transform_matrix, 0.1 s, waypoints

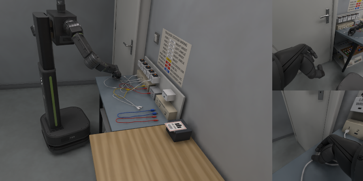R 422 -239 12, -12 58 -81, 98 20 0, 7, tips 14 25 104, 13 53 105, 5 37 63, -8 34 55, -18 33 50. L 272 317 180, -14 -51 -85, -97 26 0, 15, tips 14 -20 90, 14 -58 91, 6 -37 62, -8 -34 56, -18 -33 50. Base. Camera -400 -1718 843, 52 70 -49, 83 -54 10
right matrix: -0.161 0.979 -0.122 0.422 0.791 0.202 0.577 -0.239 0.590 -0.003 -0.807 0.012; gripper: 0.007; thumb: 0.014 0.025 0.104; index: 0.013 0.053 0.105; middle: 0.005 0.037 0.063; ring: -0.008 0.034 0.055; little: -0.018 0.033 0.050
left matrix: -0.222 -0.966 -0.136 0.272 -0.820 0.260 -0.510 0.317 0.528 -0.001 -0.849 0.180; gripper: 0.015; thumb: 0.014 -0.020 0.090; index: 0.014 -0.058 0.091; middle: 0.006 -0.037 0.062; ring: -0.008 -0.034 0.056; little: -0.018 -0.033 0.050
base: 0.000 0.000 0.000

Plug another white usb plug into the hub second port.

right matrix: -0.162 0.979 -0.122 0.426 0.792 0.203 0.576 -0.245 0.588 -0.004 -0.808 0.010; gripper: 0.020; thumb: 0.011 0.015 0.104; index: 0.012 0.064 0.105; middle: 0.005 0.037 0.062; little: -0.017 0.033 0.050
left matrix: -0.218 -0.967 -0.136 0.272 -0.821 0.257 -0.511 0.316 0.528 0.000 -0.849 0.180; gripper: 0.016; thumb: 0.015 -0.019 0.091; index: 0.014 -0.059 0.091; middle: 0.006 -0.037 0.061
